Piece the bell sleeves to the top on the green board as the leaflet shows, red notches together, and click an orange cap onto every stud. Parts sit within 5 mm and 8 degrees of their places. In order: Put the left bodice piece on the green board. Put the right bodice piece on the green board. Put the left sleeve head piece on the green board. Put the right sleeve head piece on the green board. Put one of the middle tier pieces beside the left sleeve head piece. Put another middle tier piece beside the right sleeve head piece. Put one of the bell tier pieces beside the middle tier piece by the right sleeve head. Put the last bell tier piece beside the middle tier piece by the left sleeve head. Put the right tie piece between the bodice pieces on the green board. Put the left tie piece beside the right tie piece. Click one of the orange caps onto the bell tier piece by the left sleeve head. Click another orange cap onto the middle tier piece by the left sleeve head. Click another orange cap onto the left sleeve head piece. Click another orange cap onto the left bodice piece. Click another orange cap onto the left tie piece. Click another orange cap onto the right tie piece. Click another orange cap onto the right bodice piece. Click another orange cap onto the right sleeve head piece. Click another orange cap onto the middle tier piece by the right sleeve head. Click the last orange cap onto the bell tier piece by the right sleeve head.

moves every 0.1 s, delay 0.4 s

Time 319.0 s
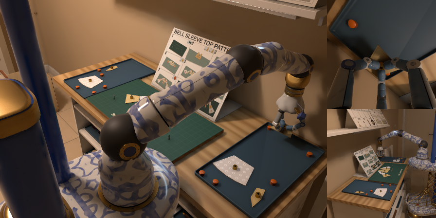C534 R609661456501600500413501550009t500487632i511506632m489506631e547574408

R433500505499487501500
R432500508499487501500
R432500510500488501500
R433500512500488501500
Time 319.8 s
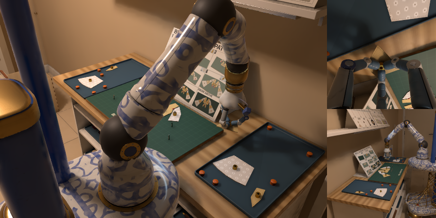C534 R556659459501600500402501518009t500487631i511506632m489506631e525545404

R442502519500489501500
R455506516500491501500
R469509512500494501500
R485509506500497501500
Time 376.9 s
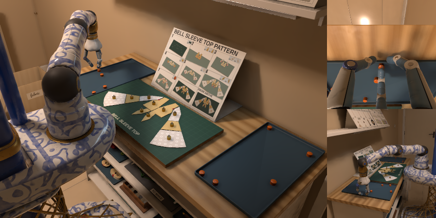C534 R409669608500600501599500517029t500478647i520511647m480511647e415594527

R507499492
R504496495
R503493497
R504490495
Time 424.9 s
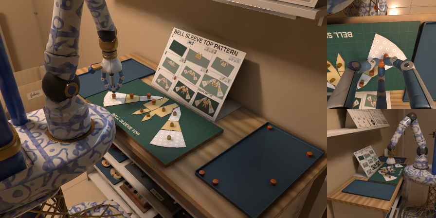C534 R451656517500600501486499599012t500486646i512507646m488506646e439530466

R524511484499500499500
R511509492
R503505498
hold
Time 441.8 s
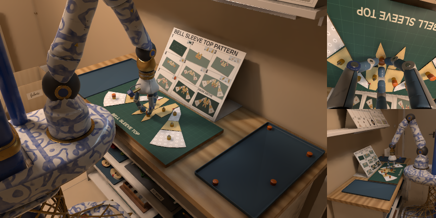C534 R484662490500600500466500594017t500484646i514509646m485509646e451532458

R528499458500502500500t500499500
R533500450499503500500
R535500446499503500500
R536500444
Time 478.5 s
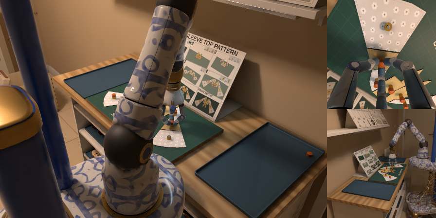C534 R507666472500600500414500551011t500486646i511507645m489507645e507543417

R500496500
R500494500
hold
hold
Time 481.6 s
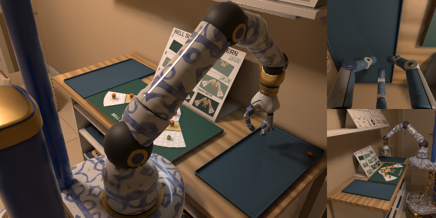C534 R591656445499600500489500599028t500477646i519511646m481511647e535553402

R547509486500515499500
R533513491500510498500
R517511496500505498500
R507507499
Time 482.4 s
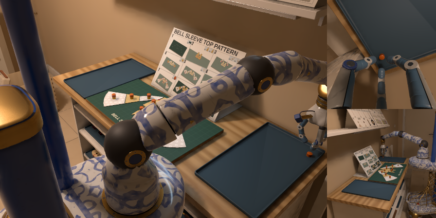C534 R626661434500600499528501596028t500477646i519511646m481511647e554581402

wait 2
R501502500
R502506501501501500500
R502510502
R502513502500500500500
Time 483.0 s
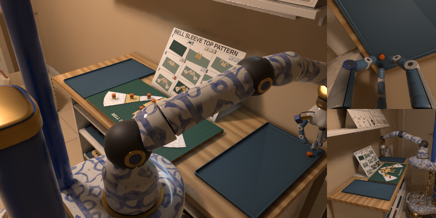C534 R626661434500600499528500596028t500477646i519511646m481511647e553581402

R501515501
R501516500
R500515500
R500512500
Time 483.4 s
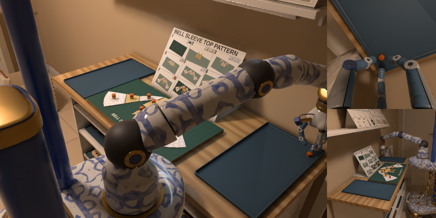C534 R627664434500600500529500596028t500477646i519511646m481511647e554583402

R500508500
R500505500
R500503500
hold
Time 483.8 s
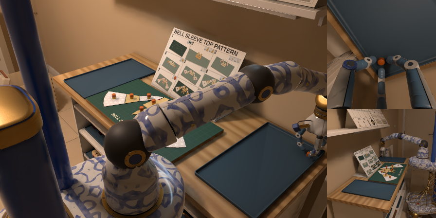C534 R627671434500600500528500596028t500477646i519511646m481511647e555587402

hold
Rt500504500i496498500m504498500
hold
Rt500505500m504498500
Rt500505500i496498500m504498500
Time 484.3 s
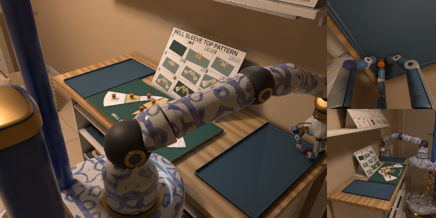C534 R627672435500600500528500596028t500477646i519511646m481511647e555588403

Ri497498500m504498500
Rt500504500i497498500m504498500
Rt500501500i501500500m501500500
Rt500506497i493496496m508495496
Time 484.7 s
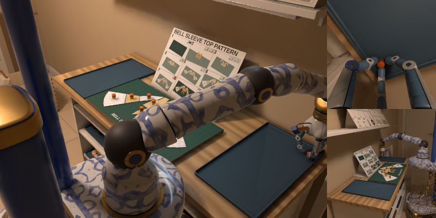C534 R627672434500600500528500596020t500482646i515509646m485509646e555588403

Rt500511494i485491491m515491491
Rt500515492i480488488m520488487
R500497500i481489488m518489488
R500492500
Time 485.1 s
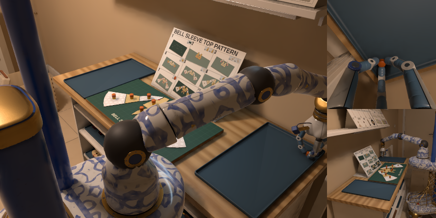C534 R627672434500600500528500596015t500485647i514508647m487508647e555588403

R500484500i482490489
R499474500
R493468501
R483468502
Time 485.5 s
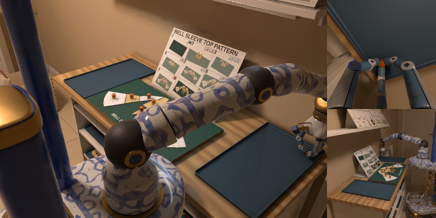C534 R627672434500600500528500596012t500486646i512507645m488507646e555588403

R467475504
R451486506500500501500
R439494508
R433498509
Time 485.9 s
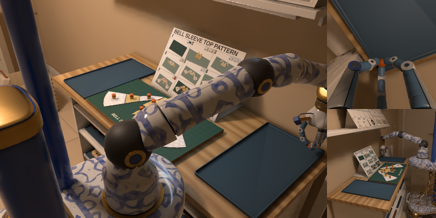C534 R624660435501600500528500596012t500486646i512507645m488507646e552577402

R431500510
R432500509500500501500
R431500510
R431500510
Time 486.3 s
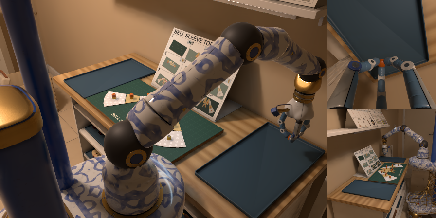C534 R601656438501600500528500596012t500486646i512507645m488506646e538556401

R432500510
R432500510
R431500511
R431500511
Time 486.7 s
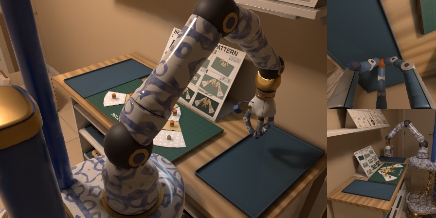C534 R576656442501600500528499596012t500486646i512507645m488506646e527545401

R432500510
R432500510
R433501511
R435502511
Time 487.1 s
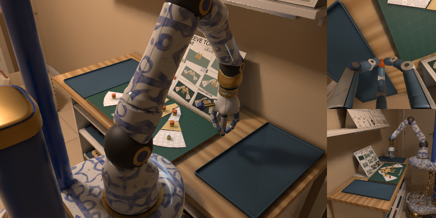C534 R544656447501600500528500596012t500486646i512507645m488506646e509535401

R443505509
R457510507
R474512504i482489489m518491489
R488509502
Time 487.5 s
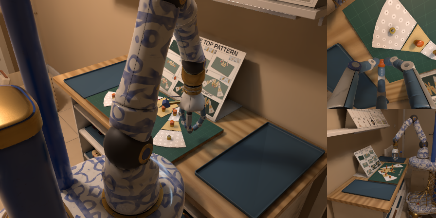C534 R517656451501600500528500596012t500486646i512507645m488506646e497532401

R497504501501500501500
R500502500
R500501500
hold
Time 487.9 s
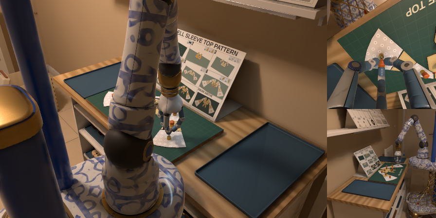C534 R504660453501600499528501596012t500486646i513507645m488507646e494532404

hold
R501501499
R502502498
R502503498
R501504499
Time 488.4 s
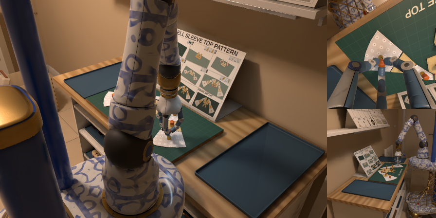C534 R504661453500600500528500596012t500486646i513507645m489507646e494532405

R500505500
R500505500
R500505500
R500505500
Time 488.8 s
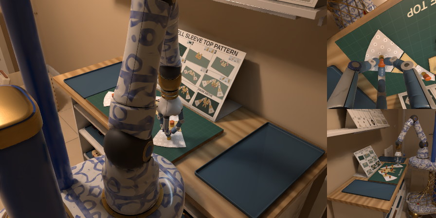C534 R504662452500600500528500596012t500486646i513507645m489507646e495533406

R500505500
R500505500
R500506500
R500506500
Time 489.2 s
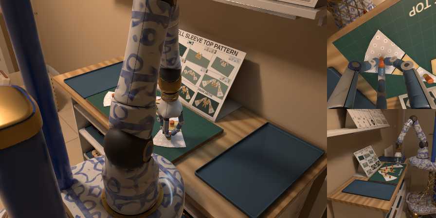C534 R504664452500600500528500596012t500486646i513507645m489507646e495534407

R500505500
hold
R500501500
R500498500
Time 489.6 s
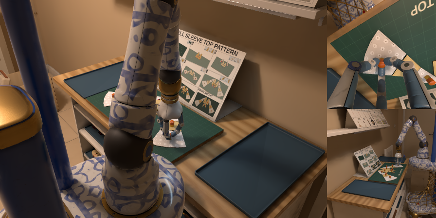C534 R504666452500600500528500596011t500487646i513507645m489507645e496534409

R500496500
R500494500
hold
hold
Rt501514492i481490487m517490489
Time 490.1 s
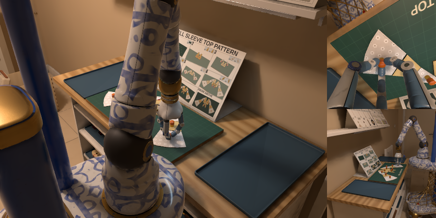C534 R504665452500600500528500596012t500487646i513507646m489507645e496534408

hold
Rt501511494i485492491m513492492
R500497500t500504499i495497498m505497498
R500498500t500499500i501500500m500501500
Rt500499500m499501500
R500497500t500499499i501501499m499501499
R500492500t500498499i502501499m498501499
R500486500t500494500i505503500m495503500
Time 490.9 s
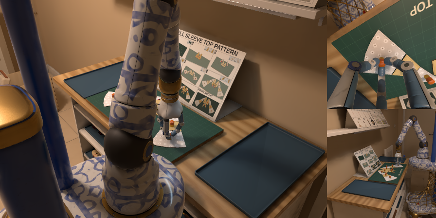C534 R504665452500600500528500596013t500486646i513508646m488507646e495534408

R500477499t500488501i510506501m489506501
R502469496t500484501i513508501m486508501
R509464488t500484500i514508500m485508500
R518463478
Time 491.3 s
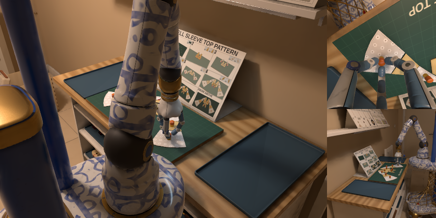C534 R505662452500600500528500596018t500483646i515509646m486509646e494532405

R527463468m494503500
R530465464
R524471470
R515480481
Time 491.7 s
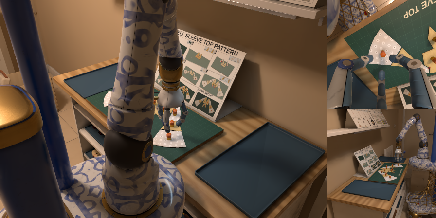C534 R507649449500600501528499596052t500465647i529517647m471517646e489527392

R508490492
R503497497
hold
hold
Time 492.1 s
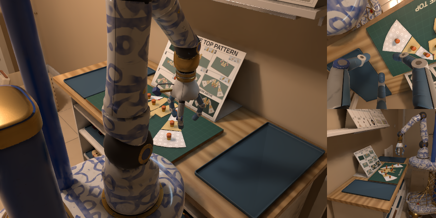C534 R517636437500600501528499596060t500462646i533519646m468519647e483525379

hold
hold
hold
hold
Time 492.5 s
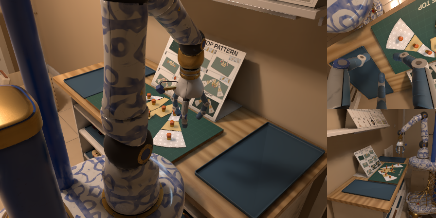C534 R518635435500600500528500596060t500462646i533519646m468519647e483525379

hold
hold
hold
hold
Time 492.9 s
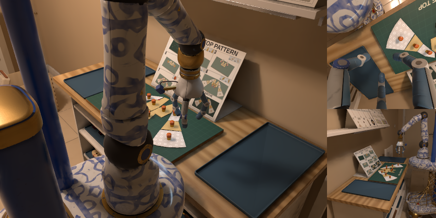C534 R518635435500600500528500596060t500462646i533519646m468519647e483525379

hold
hold
hold
hold
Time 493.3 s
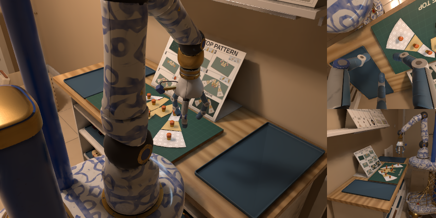C534 R518635435500600500528500596060t500462646i533519646m468519647e483525379

done
